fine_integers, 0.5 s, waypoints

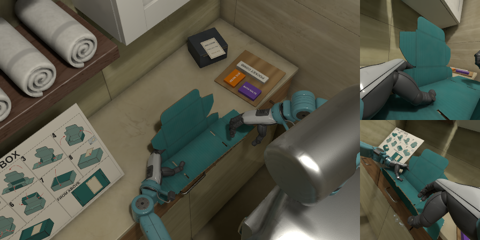R 344 -178 938, 6 33 -94, 91 36 19, 58, tips 15 11 124, 21 83 125, 4 83 125. L 482 1 873, -5 -86 -51, -87 29 -39, 47, tips 30 -16 121, 22 -79 126, 4 -78 126. Base. Camera 30 366 2010, 40 -35 -84, -71 -71 -4
34363,-17787,93827,-16357,-24793,-4749,5774,1482,1051,12401,2070,8342,12508,400,8307,12521,48181,60,87270,11532,-20317,11200,4708,3020,-1620,12068,2154,-7855,12609,441,-7800,12555,0,0,0

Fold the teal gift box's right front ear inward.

32753,-24641,91604,-17043,-23053,-3406,5791,1502,1070,12389,2065,8360,12508,398,8298,12495,47898,62,86048,11530,-20510,11196,5005,968,-1277,12203,2149,-7622,12501,440,-7819,12559,0,3,1
